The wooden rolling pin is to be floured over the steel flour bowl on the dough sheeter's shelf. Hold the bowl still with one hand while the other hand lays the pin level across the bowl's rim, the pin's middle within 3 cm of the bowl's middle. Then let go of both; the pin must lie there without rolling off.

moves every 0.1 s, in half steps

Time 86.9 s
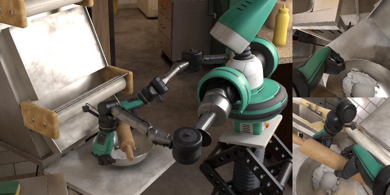C526 R472708604472594481407469481048t515511624i521574625m504574625r487574621l473575609e548672693 L458727579522590537545457578000t515461625i521448626m504446625r488451622l472449610e529681532

Lt501488496m500502499
R500498502 Lt501488496i499507498m500504499r500501500l501501500
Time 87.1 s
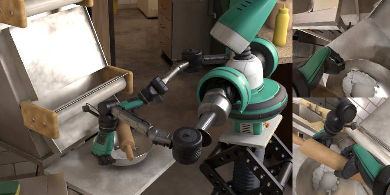C526 R472708604472594481407469481048t515511624i521574625m504574625r487574621l473575609e548672693 L458727579522590537545457578000t514460624i521448625m504446625r488451622l472450609e529681532

R499510504
R497522504 Li500507497
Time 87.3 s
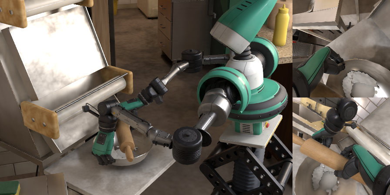C526 R471710604472594481407469481048t515511624i521574625m504574625r487574621l473575609e548673693 L458727579522590537545457578000t514460624i521448626m504446625r487452622l473450610e529681532

R500526502498500500500 Lt502489496
R500524500
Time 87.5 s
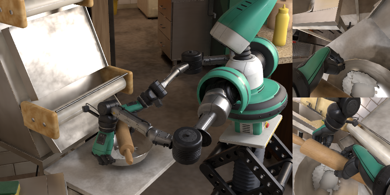C526 R471713604473594480407469482048t515511624i521574625m504574625r487574621l473575609e548674694 L458727579522590537545457578000t514460624i521448625m504446625r487452622l473450609e529681532

R502520500
R502514500
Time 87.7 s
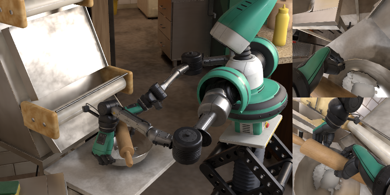C526 R471715604473594480407469482048t515511624i521574625m504574625r487574621l473575609e548676693 L458727579522590537545457578000t515460624i521448625m504446625r487452622l473450609e529681532

R502508500
R502506500
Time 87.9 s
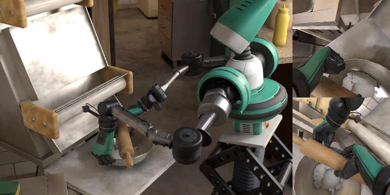C526 R471717604473594480407469482048t515511624i521574625m504574625r487574621l473575609e548676693 L458727579522590537545457578000t515460624i521448625m504446625r487452622l473450609e529681532

hold
hold
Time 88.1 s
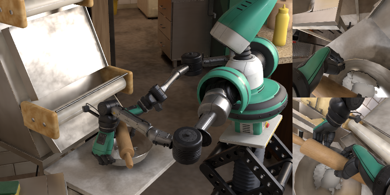C526 R471717604473594480407469482048t515511624i521574625m504574625r487575621l473575609e548676693 L458727579522590537545457578000t515460624i521448625m504446625r487452622l473450609e529681532

R502502500t500516498i500492498m501496499r500499500l500499500
R502504500t500499500i500499500m500499500r500499500l500499500
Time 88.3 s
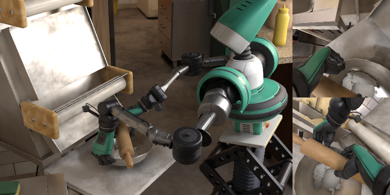C526 R471717604472594480407469482049t515510624i521575625m504574625r487575622l473575609e548676693 L458727579522590537545457578000t515460624i521448625m504446625r487452622l473450609e529681532

Ri500501500m500501500r500501500l500501500
R504504501t500499500i500501500m500502500r500502500l500502500
